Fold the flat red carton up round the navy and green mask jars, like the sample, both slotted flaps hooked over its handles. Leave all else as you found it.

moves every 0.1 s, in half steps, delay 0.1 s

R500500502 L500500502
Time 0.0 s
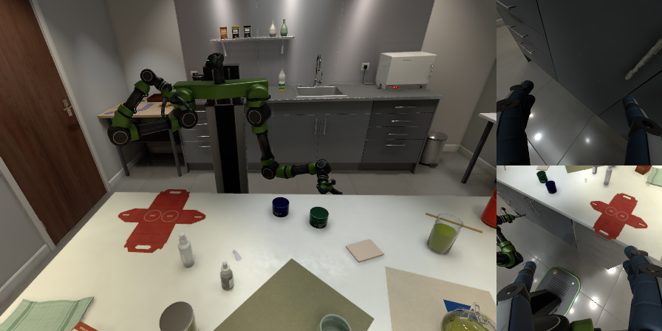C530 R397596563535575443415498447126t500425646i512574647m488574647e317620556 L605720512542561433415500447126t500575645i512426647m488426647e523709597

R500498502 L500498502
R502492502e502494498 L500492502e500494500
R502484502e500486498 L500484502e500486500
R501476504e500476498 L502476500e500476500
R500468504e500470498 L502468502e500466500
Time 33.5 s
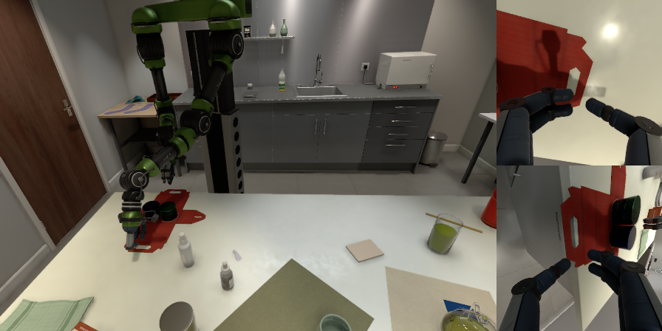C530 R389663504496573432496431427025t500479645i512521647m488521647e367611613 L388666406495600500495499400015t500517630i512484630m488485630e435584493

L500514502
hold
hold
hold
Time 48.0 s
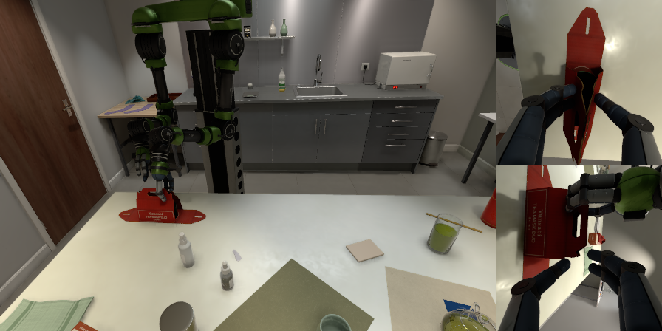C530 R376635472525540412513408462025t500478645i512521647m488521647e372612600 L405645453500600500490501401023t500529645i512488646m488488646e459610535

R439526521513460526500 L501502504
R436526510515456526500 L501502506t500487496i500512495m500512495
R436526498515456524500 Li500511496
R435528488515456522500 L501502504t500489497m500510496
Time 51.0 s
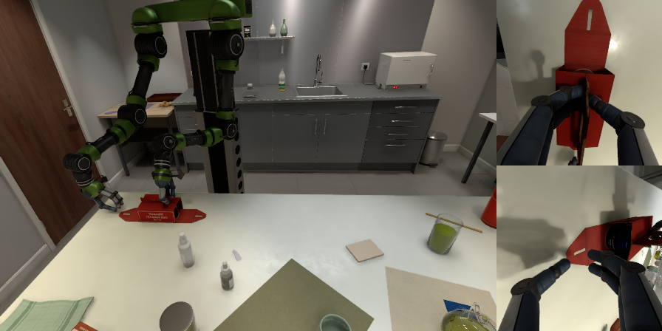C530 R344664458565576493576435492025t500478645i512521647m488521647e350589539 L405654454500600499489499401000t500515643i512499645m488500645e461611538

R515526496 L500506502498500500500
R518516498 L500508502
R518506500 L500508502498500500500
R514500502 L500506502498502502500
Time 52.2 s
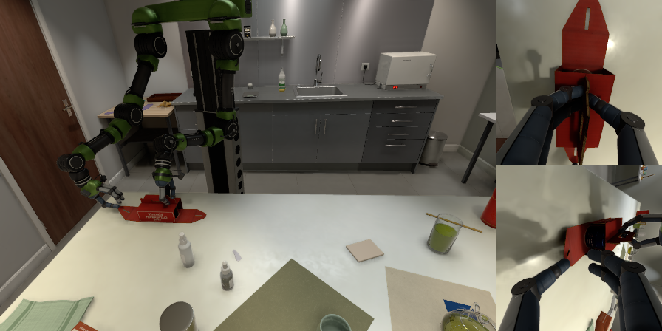C530 R349654457582556489556417496024t500479646i512521647m488521647e347588540 L405655454500600496489496401000t500515643i512500645m488500645e462611539

R562426502480506465500
R574434501479508471500t500501500
R587448501478508479500
R593460500479510489500 Li500510494
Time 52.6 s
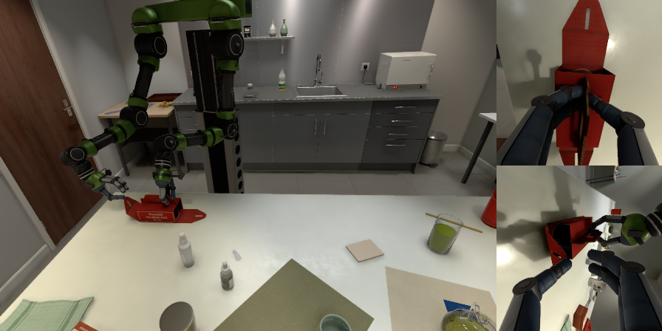C530 R360643456590540480541409504023t500481645i512521647m488521647e351595548 L405655454500600496489496401000t500515643i512500645m488500645e462611539

R591476499480512498500t500499500
R587488499483512506500t500498500
R572498501484514512500
R556504501488516519500
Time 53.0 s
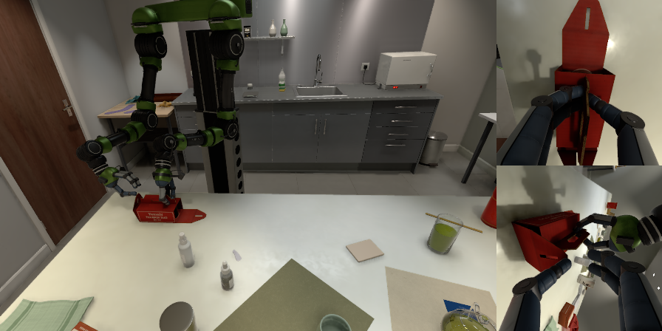C530 R374640456587539471543411510024t500479645i512521647m488521647e359602556 L405655454499600496489496401000t500515643i512500644m488500645e462611539

R540508501493514523500
R528508500499512524500
R520506499501508520500
R514506500502506514500
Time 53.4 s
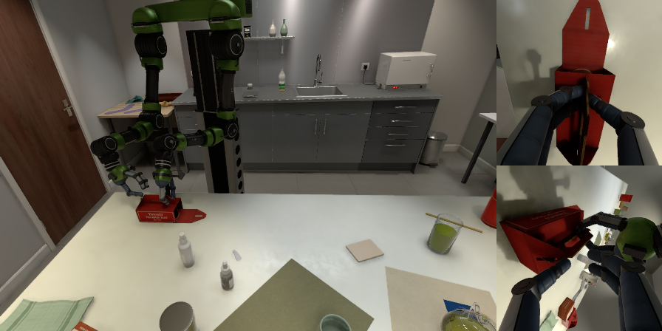C530 R379642455579549464555417509024t500479645i512521647m488521647e364604561 L405655454499600496489496401000t500515643i512500644m488500645e462611539

R510504499501502510500
R508504501
Rt500498501
hold
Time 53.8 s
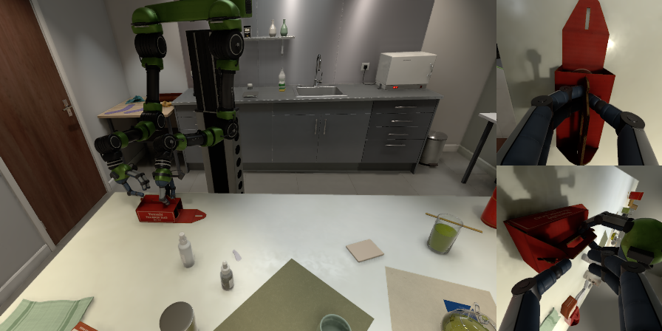C530 R380642455576553463559420508023t500480645i512521647m488521647e364605562 L405655454500600496489496401000t500516643i512500644m488500645e462611539

Rt500497502
hold
R504502500 Lt500496499i500506497m500505497
R502502500t500496502 L500502502t500499500i500500501m500501500
R500500500 L500500500t500502500i500498500m500498500
L500498500t500503500i500497500m500497500
Rt500496501 L504494497t500504500i500495500m500496500
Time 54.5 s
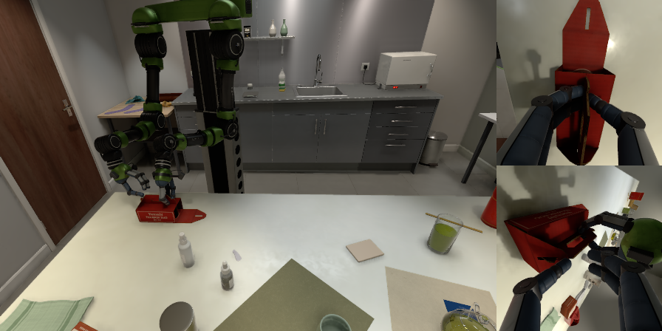C530 R379642455576553463559420508024t500479646i512521647m488521647e364605562 L405655454500600496489496401001t500517643i512499644m488499644e462611539

R502502502 L511488493t500509501i500487501m500487501
L529480492t500509502i500482502m500482502
Rt500497500 L552474488t500505502i500486502
Rt500497500 L574472489t500500501
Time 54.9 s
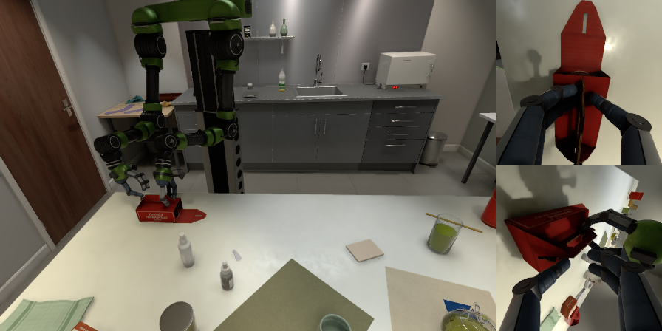C530 R379642455577553463559420508025t500478646i512521647m488521647e364605562 L408652452500600496489496401026t500526645i512483646m488483646e463611539

L592472487t500496500i500497500
L594480490507486507500t500496500
L586490491522462519500i500499500
Rt500499500 L573500493535438529500
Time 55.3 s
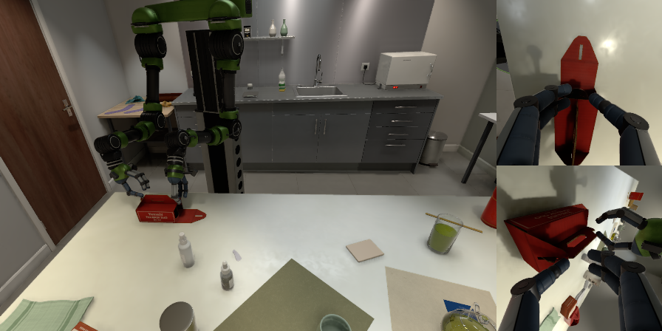C530 R379642455577553463559420508026t500477646i512521647m488521647e364605562 L422649450496600500496500400025t500522645i512480646m488480647e466612541

L565506492542424534500
L561510494542416535500
L561512494542414534500
Rt500499501 L561518496540412531500
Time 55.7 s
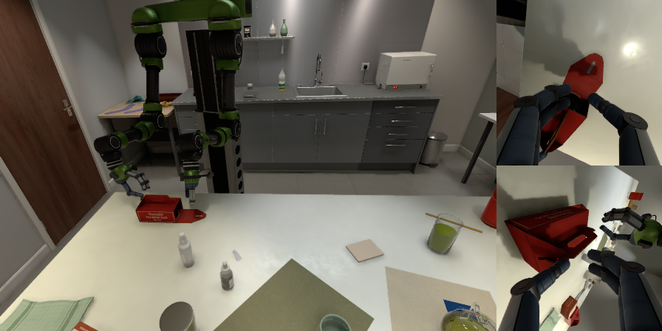C530 R379642455577553463559420508026t500478645i512521647m488521647e364605562 L432650449473595516536526410025t500522645i512480646m488480647e467611536

L557522495541410529500
Rt500500501 L551532498539410527500
L542540499539408525500
L534548500539408523500
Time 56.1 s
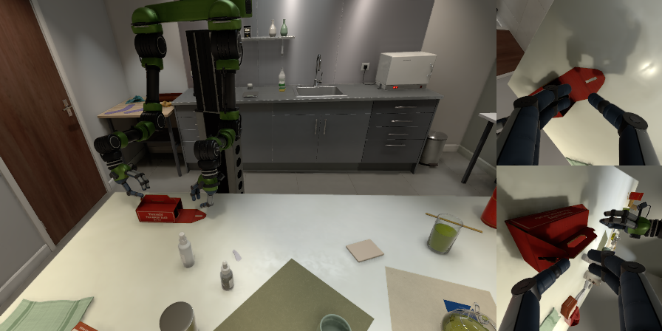C530 R379642455577553463559420508026t500478646i512521647m488521647e364605562 L440656448447583516569553451025t500522645i512480646m488480647e469611533

L528552501540408519500
L520546502534424514500
R504500502500500498500 L512532501523450509500
L506518503
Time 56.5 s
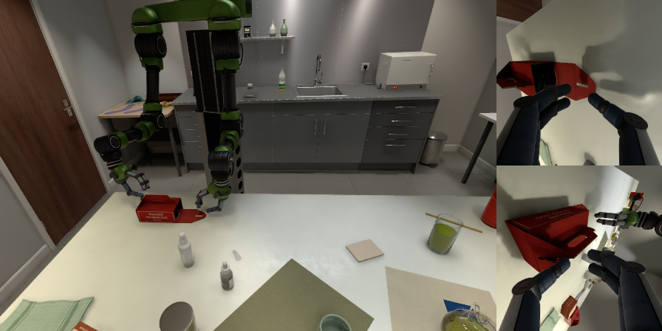C530 R379642455577553463559420508026t500478646i512521647m488521647e364605562 L443662448436577508576564489025t500522645i512480646m488480647e470610532

Rt500500499
hold
hold
hold
Rt500501500
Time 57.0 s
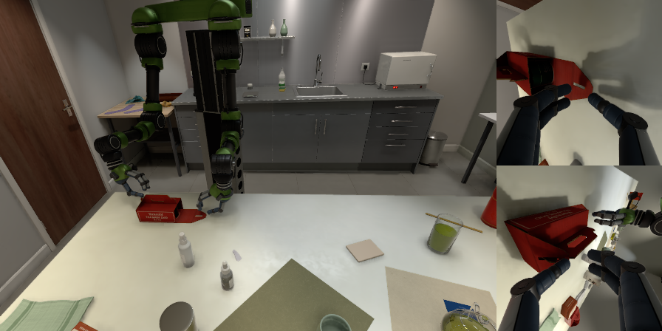C530 R380642455577552463558419508025t500478645i512521647m488521647e364605562 L443663448435576507576565493025t500522645i512480646m488480647e470610532

hold
hold
Rt500501501
L500500502
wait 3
L498514502
L492526503
L488526502
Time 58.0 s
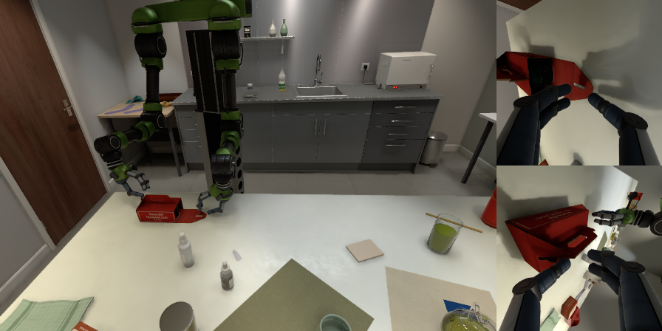C530 R379642455577552463558419508025t500479646i512521647m488521647e364605562 L443664448435576507576565493025t500522645i512480646m488480647e470610532

L483516504
Rt500500499 L484506502
L487500504
L494492503501500508500
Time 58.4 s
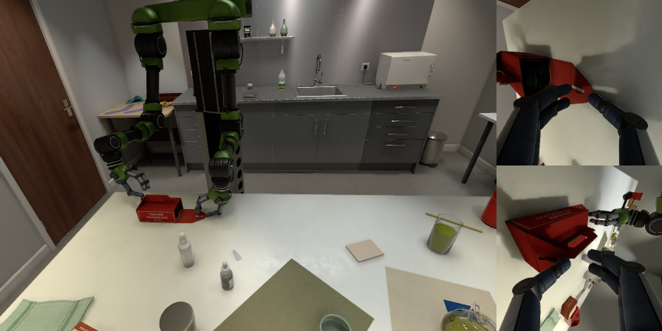C530 R380642455577552463558419508025t500478645i512521647m488521647e364605562 L441667448436576506576565493025t500522645i512480646m488480647e470610532

L498484504502500516500
Rt500501500 L500470504503500527500t500498500
L498454504502500532500
L491438505499498540500t500495500
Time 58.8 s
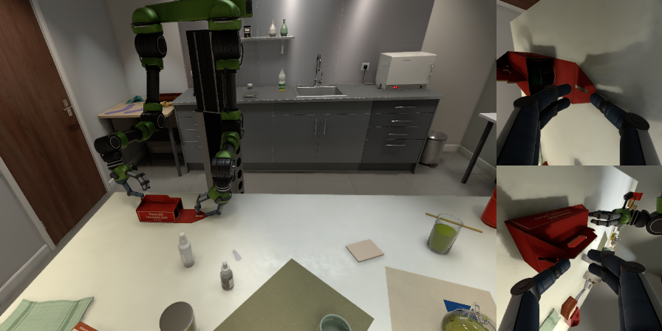C530 R380642455577552463559419508025t500478645i512521647m488521647e364605562 L440664448429570507570571494028t500525646i512480646m488480647e471610532

L481424506495496544500
Rt500501501 L467418508493496543500t500495500
L454418510489494541500
L440424513487494537500
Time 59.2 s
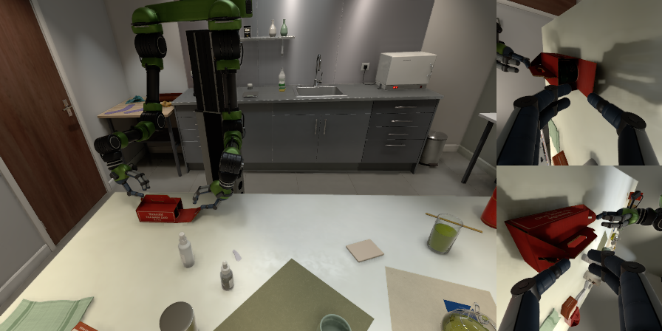C530 R380642455577552463558419508025t500478645i512521647m488521647e364605562 L437653449415553504553585493023t500520646i512480646m488480647e472611535

L428434513484492532500
L418448514483492524500
L411462515482490516500t500501499
L411476515481490506500
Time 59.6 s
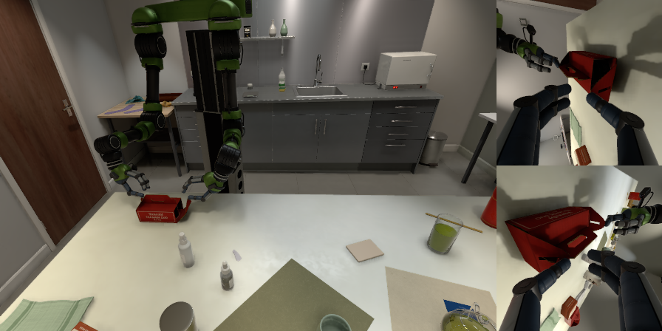C530 R379642455577552463558419508025t500479646i512521647m488521647e364605562 L425642450408539497539591487022t500519646i512480646m488480647e471612541

L415488516482488498500t500502500
L430498513481486490500
Rt500500499 L446504511484484482500
L463506509489486478500t500501500
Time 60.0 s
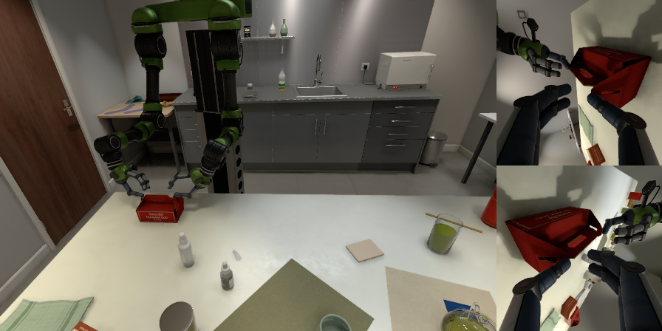C530 R379642455577552463558419508025t500479646i512521647m488521647e364605562 L412641452409540487542589481024t500521645i512480646m488480647e471612548

L473506507495488477500
L479506503497492479500
R500498500 L486506502500494484500
L490504503
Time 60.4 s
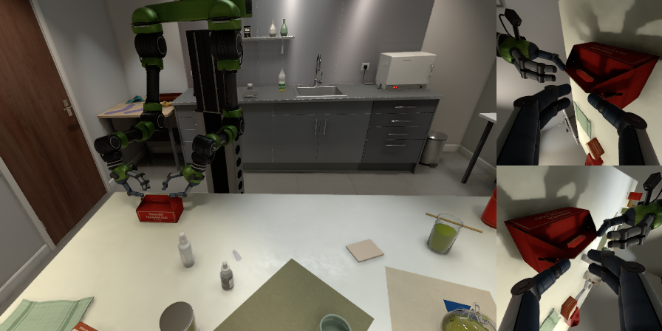C530 R380642455577552463558419508025t500478645i512521647m488521647e364605562 L408642452416551479554582481023t500521645i512480646m488480647e471612549

hold
R496494501t500500501 L496498501t500502501
R490486503 L504492502
R477474503 L514480500t500503502
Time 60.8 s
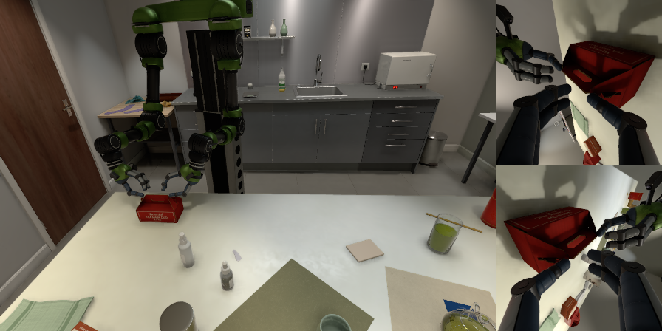C530 R380642455577552463558419508025t500478645i512521647m488521647e364605562 L408642452418553478556581482023t500521645i512480646m488480647e471612549

R469468504 L526470499
R475472505 L524472501t500500501
Lt500499499
R496492503 L508492503
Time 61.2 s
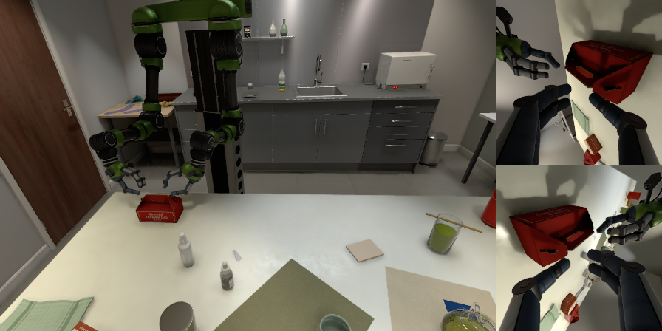C530 R375638455577552463558419508025t500478646i512521647m488521647e363604561 L411638452417552479556581482026t500523646i512480646m488480647e471612549

Lt500499499
hold
hold
R471480508t500492500i500508500m500508500 L528480503t500508500i500491500m500491500
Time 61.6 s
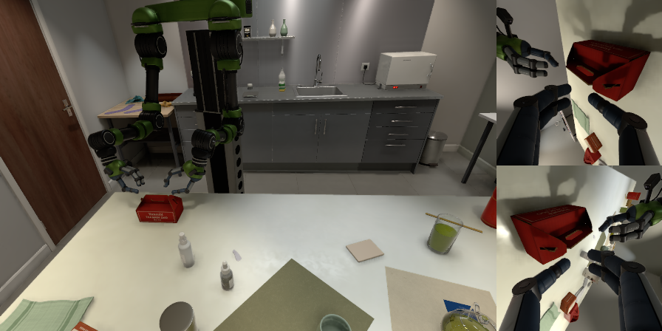C530 R375637455577552463558419508025t500478646i512521647m488521647e363604561 L411638452417552479556581482025t500522645i512480646m488480647e471612549

R442460515t500487500i500513500m500513500 L560460505t500513500i500486500m500486500
R412446523i500512500m500512500 L592448507t500512500m500488500
R398446528 L606448509
R393456531 L609456512
